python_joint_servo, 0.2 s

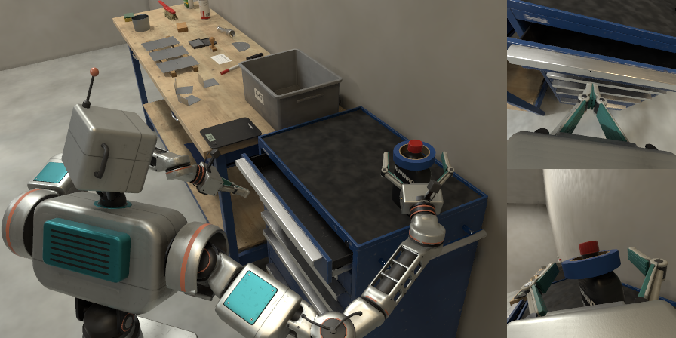R joints -28 71 77 85 -18 44 -95, 589 -740 1149, 91 25 32, 26 -97 0, 144. L joints 125 3 -87 109 -150 79 45, 576 -205 915, 52 -57 -64, -74 -67 0, 0. Torso joints 113. Camera -639 -811 1943, 75 35 -57, 37 -93 -8
right.servo_j([-0.495, 1.233, 1.350, 1.489, -0.314, 0.768, -1.652])
right.gripper.move(0.144)
left.servo_j([2.178, 0.051, -1.512, 1.901, -2.611, 1.379, 0.794])
left.gripper.move(0.000)
torso.move(0.113)

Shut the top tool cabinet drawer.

right.servo_j([-0.534, 1.163, 1.436, 1.502, -0.388, 0.845, -1.608])
